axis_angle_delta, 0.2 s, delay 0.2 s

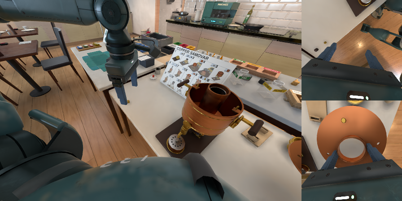R 359 -455 163, -1 0 -100, -28 -96 0, 87. L 330 199 282, 0 0 -100, -99 -15 0, 90. Base. Head 22 45. Camera 105 30 506, 66 26 -70, 37 -93 0

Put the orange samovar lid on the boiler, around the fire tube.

right position: 1.8 5.4 8.7; rotation: -0.01 0.01 -1.00 3.8; gripper: 7.5
left position: 0.0 0.0 0.0
